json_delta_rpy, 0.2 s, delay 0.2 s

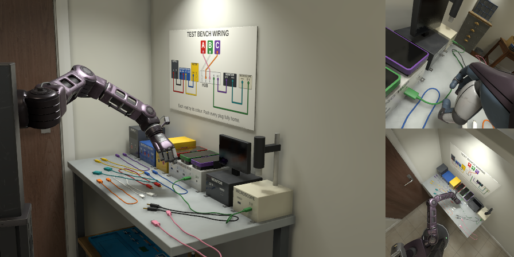R 315 -577 100, 6 -24 -97, -96 -27 1, 13, tips 14 22 90, 14 57 91, 6 37 63, -8 33 56, -18 33 50. Base. Camera -1184 -253 523, 95 -25 -19, -26 -97 0

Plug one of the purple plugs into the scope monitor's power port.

{"arm": {"grip": 0.19, "thumb": {"thumb_x": 0.0, "thumb_y": -1.7, "thumb_z": 4.6}, "index": {"index_x": -0.9, "index_y": 4.3, "index_z": 5.0}}}
